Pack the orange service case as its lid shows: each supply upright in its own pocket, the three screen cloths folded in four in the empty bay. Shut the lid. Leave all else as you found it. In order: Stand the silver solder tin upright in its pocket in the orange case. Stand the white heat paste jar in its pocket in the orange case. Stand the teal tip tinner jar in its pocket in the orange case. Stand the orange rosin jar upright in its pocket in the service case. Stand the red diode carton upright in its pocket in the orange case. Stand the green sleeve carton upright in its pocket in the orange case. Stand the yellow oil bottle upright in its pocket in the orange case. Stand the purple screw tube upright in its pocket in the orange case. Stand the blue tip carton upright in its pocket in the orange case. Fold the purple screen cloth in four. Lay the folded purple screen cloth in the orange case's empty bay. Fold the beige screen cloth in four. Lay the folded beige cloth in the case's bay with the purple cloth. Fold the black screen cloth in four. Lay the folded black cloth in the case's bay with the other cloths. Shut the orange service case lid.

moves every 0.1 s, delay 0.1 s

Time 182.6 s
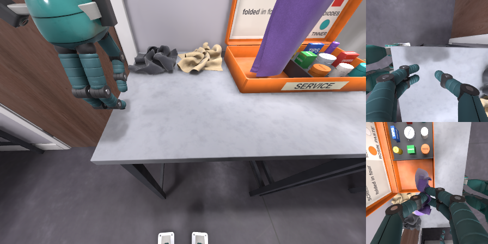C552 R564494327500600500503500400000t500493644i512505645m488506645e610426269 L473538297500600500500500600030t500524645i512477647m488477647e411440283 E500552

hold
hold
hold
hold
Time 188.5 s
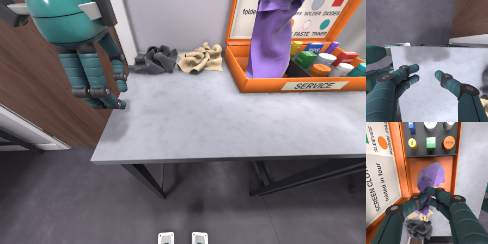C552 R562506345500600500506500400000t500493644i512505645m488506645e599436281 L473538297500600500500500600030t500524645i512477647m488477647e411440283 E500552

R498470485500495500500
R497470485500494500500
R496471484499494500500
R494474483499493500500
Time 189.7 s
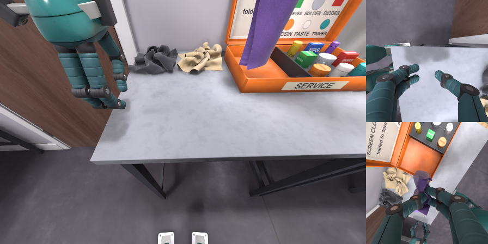C552 R549486323500600500557500418000t500493644i512505645m488506645e604424272 L473538297500600500500500600030t500524645i512477647m488477647e411440283 E500552

R484500482499482500500
R484501482500482500500
R484500482500482500500
R484500482500482500500
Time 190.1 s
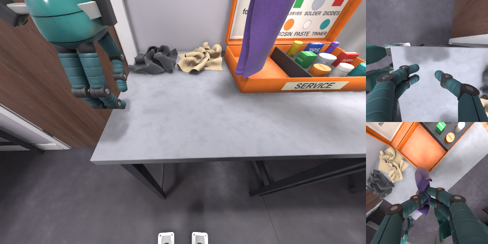C552 R543486315500600500577500436000t500493644i512505645m488506645e604423272 L473538297500600500500500600030t500524645i512477647m488477647e411440283 E500552

R484500482500482500500
R484500483500482500500
R484501483499482500500e494497502
R483503484499482500500
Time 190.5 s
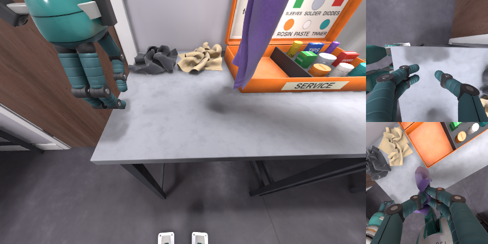C552 R536487307500600500592500460000t500493644i512505645m488506645e602423273 L473538297500600500500500600030t500524645i512477647m488477647e411440283 E500552

R481505484500482500500
R474511483500482501500
R470515484500484501500
R480511489500490500500
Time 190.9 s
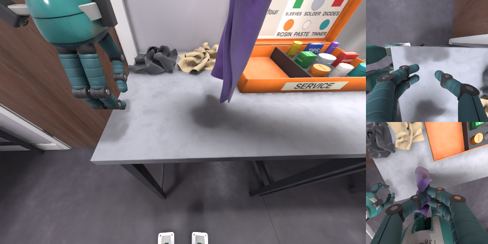C552 R525491300500600500599500485000t500493644i512505645m488506645e596424277 L473538297500600500500500600030t500524645i512477647m488477647e411440283 E500552

R493504496
hold
hold
hold
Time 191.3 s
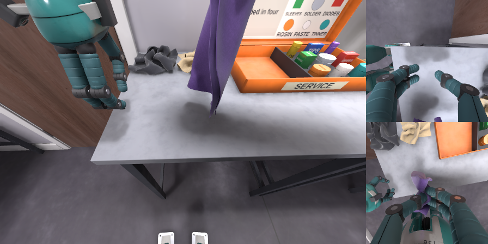C552 R523492299500600500599500488000t500493644i512505645m488506645e594424278 L473538297500600500500500600030t500524645i512477647m488477647e411440283 E500552

hold
R489511495500493500500
R482523490500488500500
R489529491500491500500e490509509
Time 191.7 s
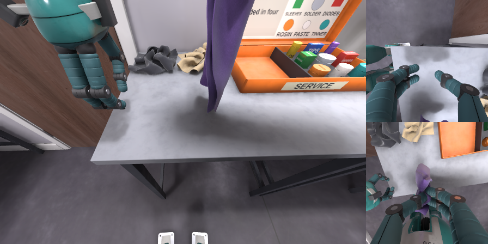C552 R519497297500600500600500497000t500493644i512505645m488506645e591426281 L473538297500600500500500600030t500524645i512477647m488477647e411440283 E500552

R503529495500496500500
R513527498
R517526499
R519526499
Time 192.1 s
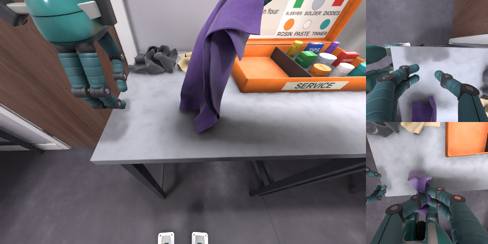C552 R523508296500600500600500500000t500493644i512505645m488506645e594431282 L473538297500600500500500600030t500524645i512477647m488477647e411439283 E500552

R520524500
R521522500
R523522500
R524521500
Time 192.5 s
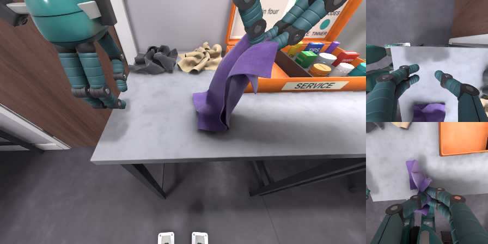C552 R532519295500600500600500500000t500493644i512505645m488506645e602437280 L473538297500600500500500600030t500524645i512477647m488477647e411440283 E500552

R524521500
R523520500
R524521500e515507491
R524521500
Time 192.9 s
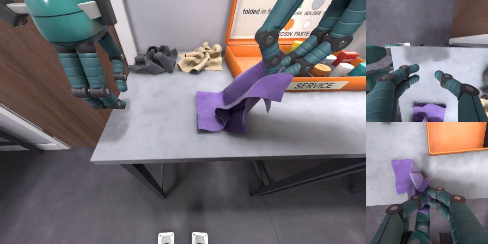C552 R543528295500600500600500500000t500493644i512505645m488506645e609441276 L473538297500600500500500600030t500524645i512477647m488477647e411440283 E500552

R524520500
R524521500
R524520501
R525518500
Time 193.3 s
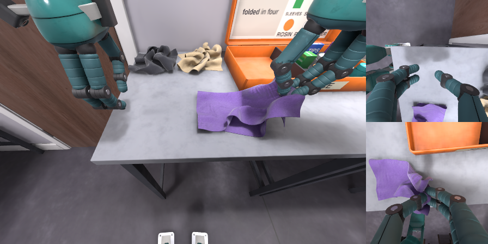C552 R553537295500600500600500500000t500493644i512505645m488506645e616445272 L473538297500600500500500600030t500524645i512477647m488477647e411440283 E500552

R527517500
R528515500
R529513500
R530511500
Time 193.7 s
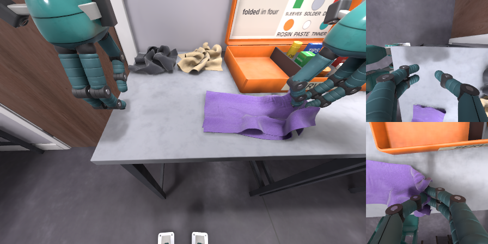C552 R565543295500600500600500500000t500493644i512505645m488506645e623448265 L473538297500600500500500600030t500524645i512477647m488477647e411440283 E500552

R530509500e512499485
R529507500
R528506500
R528504500
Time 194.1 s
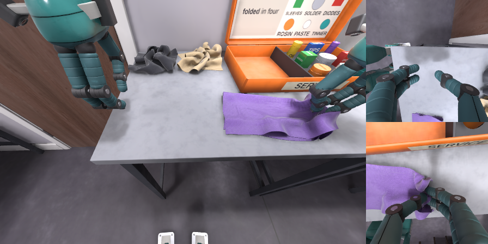C552 R578547295499600500600501500000t500493644i512505645m488506645e629448258 L473538297500600500500500600030t500524645i512477647m488477647e411440283 E500552

R529502500
R529501500
R527501500
R522501500
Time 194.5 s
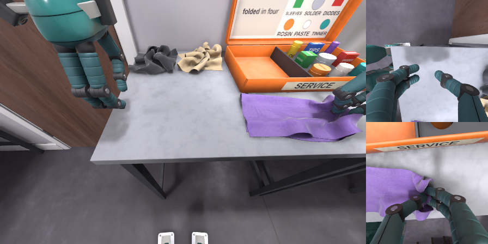C552 R590547295499600500600501500000t500493644i512505645m488506645e633447251 L473538297500600500500500600030t500524645i512477647m488477647e411440283 E500552

R516501500
R509500500
hold
hold
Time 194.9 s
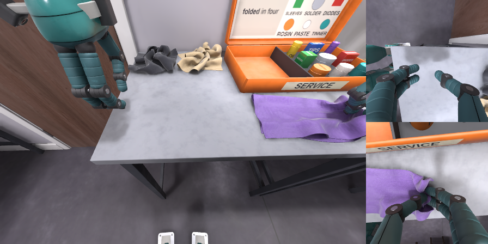C552 R594547295499600500600501500000t500493644i512505645m488506645e635447248 L473538297500600500500500600030t500524645i512477647m488477647e411440283 E500552

hold
E498500
E481500
E452500
E421500
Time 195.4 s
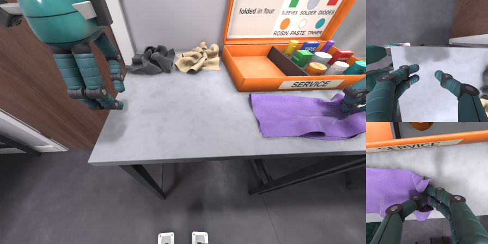C552 R593547297500600500600500502000t500493644i512505645m488506645e634447251 L472538296500600500498500600030t500524645i512477647m488477647e410440281 E496552

E403500
E405500
E428500
hold
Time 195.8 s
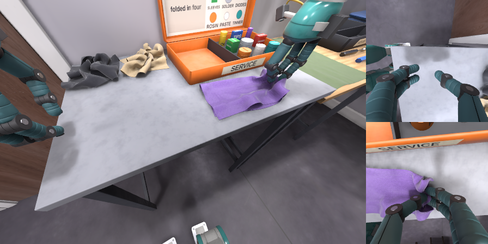C552 R561545324500600500593500537000t500493644i512505645m488506645e615444295 L447535281500600500463500593030t500524645i512477647m488477647e395437245 E474552

hold
hold
hold
hold
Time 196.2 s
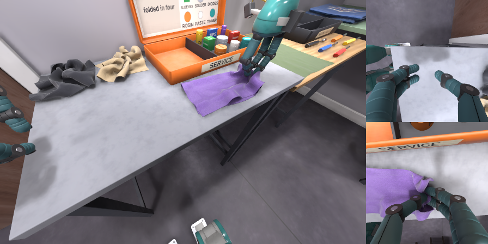C551 R544545333500600500587500549000t500493644i512505645m488506645e602445312 L437536275500600500451500587030t500524645i512477647m488477647e391437232 E470552

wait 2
R499501500
R498502499
R497502498
R496503498
R496503498
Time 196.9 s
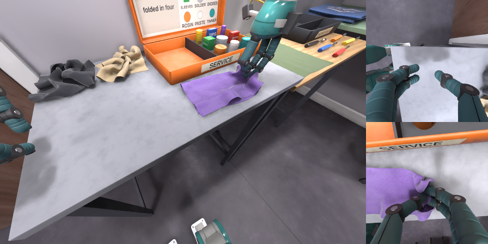C551 R543546333500600500587500550000t500493644i512505645m488506645e601445313 L437536275500600500451500587030t500524645i512477647m488477647e391437232 E470552

R496503498
R497503498
R498502498
R499502499
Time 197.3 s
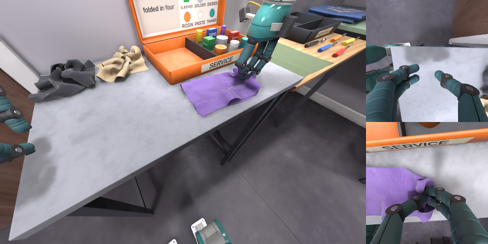C551 R541547332500600500587500550000t500493644i512505645m488506645e600446314 L437536275500600500451500587030t500524645i512477647m488477647e391437232 E470552

hold
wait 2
R501500501
R502500501t500509494i500495496m500496497
R502501502t500492500i500510501m500511501
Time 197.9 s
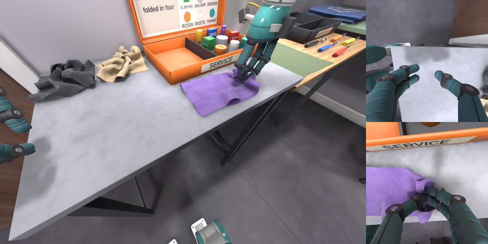C551 R541547332500600500587500550000t500493644i512505645m488506645e600446314 L437536275500600500451500587030t500524645i512477647m488477647e391437232 E470552

R503501502t500480501i500521501m500521502
Rt500477502i500522502m500522502
R502500501m500514501
R502500501t500494500i500506500
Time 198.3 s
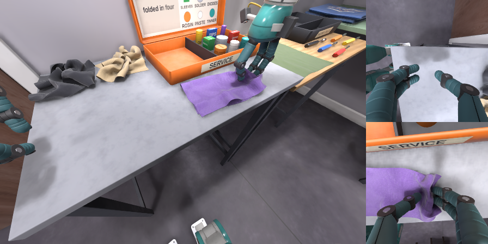C551 R542547332500600500587500549034t500474645i512525647m488525646e601446313 L437536275500600500451500587030t500524645i512477647m488477647e391437232 E470552

R503500501t500499500m500501500
R502500501
R502500502
R502500502
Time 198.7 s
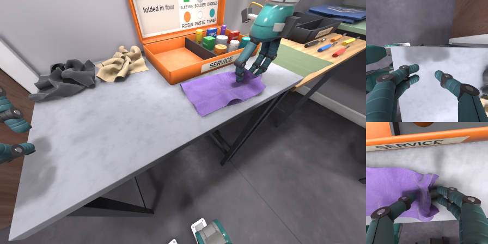C551 R543547333500600500587500550041t500470645i512528647m488528647e601446313 L437536275500600500451500587030t500524645i512477647m488477647e391437232 E470552

R503500501
R503500501
R502501501
hold
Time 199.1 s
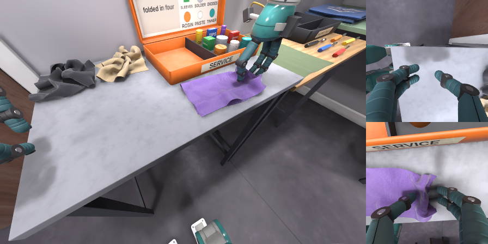C551 R545547334500600500587500550040t500470645i512528647m488528647e602446313 L437536275500600500451500587030t500524645i512477647m488477647e391437232 E470552

hold
hold
R500494500t500495500i500505500m500505500e500494499
R500488500
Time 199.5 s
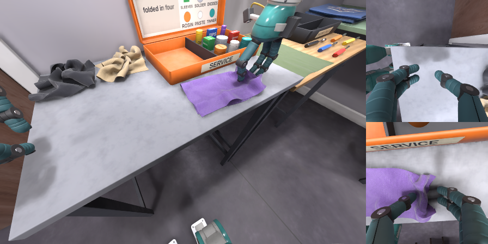C551 R545547334500600500587500549042t500470645i512529647m488529647e602445312 L437536275500600500451500587030t500524645i512477647m488477647e391437232 E470552

R498481499
R496478497
R491480494
R485483492
